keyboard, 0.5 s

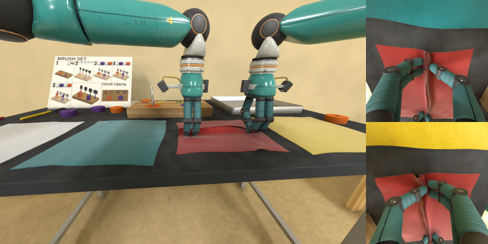R 200 138 332, 0 100 -2, 7 -2 -100, 0, tips 0 -8 142, 12 9 144, -12 10 144. L 20 137 319, -1 100 -1, -5 1 100, 11, tips 0 14 144, 12 -15 145, -12 -15 145. Base. Head 0 20. Camera 153, 0 34 94, 100 0 0

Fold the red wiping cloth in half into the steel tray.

R> z15 thumb 0 -6 2 index 0 6 2 middle 0 6 2 L> r1 x11 thumb 0 -20 -6 index 0 14 -4 middle 0 13 -4
